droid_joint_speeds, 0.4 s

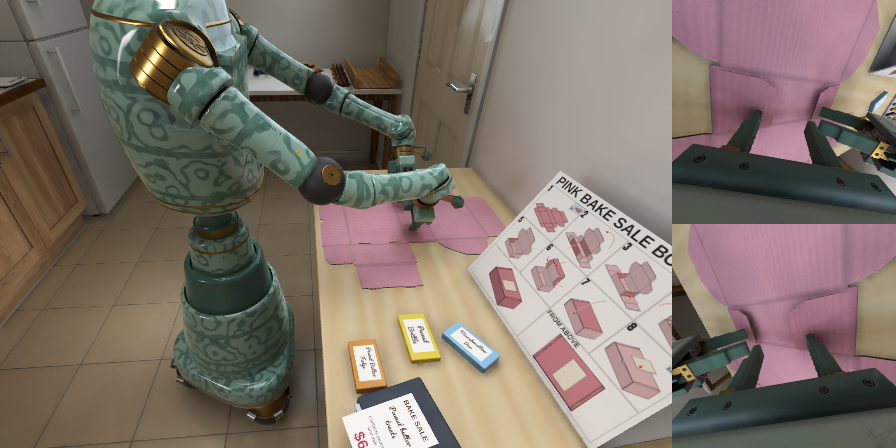R joints 52 12 -47 49 97 -83 39, 560 -73 42, 0 57 -82, 0 -82 -57, 60. L joints 61 8 -68 41 110 -71 36, 563 22 42, -1 -57 -82, -1 -82 58, 60. Torso joints 373. Base. Camera 258 -898 603, 9 82 -57, 100 -9 1

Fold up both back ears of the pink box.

[0.05, 0.11, -0.09, 0.27, -0.04, -0.16, 0.34, 0.46, 0.09, 0.16, -0.13, 0.38, -0.13, -0.07, 0.42, 0.45, 0.000, 0.000, 0.000, 0.000]
